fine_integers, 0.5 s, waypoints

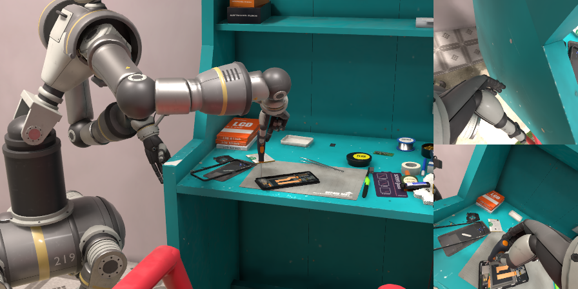R 524 -482 870, -16 17 -97, 70 72 1, 13, tips 13 25 105, 20 52 106, 5 48 104, -8 37 47, -18 35 43. L 356 -233 727, -15 -90 -41, -48 -30 83, 81, tips 13 10 103, 18 -89 104, 3 -89 105, -11 -90 102, -24 -88 86. Camera -230 -1834 1407, 39 86 -34, 90 -43 -3
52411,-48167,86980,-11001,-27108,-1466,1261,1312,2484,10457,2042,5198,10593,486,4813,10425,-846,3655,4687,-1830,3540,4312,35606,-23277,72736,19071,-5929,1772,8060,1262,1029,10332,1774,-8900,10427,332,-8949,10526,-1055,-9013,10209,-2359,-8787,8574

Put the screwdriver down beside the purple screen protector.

52371,-48214,86316,-11003,-27097,-1445,68,1597,4606,9717,1757,3665,10037,461,4297,10195,-863,3566,4760,-1835,3541,4224,35618,-23312,72696,19073,-5928,1765,8060,1260,1028,10332,1776,-8898,10428,332,-8947,10526,-1057,-9014,10208,-2360,-8786,8575
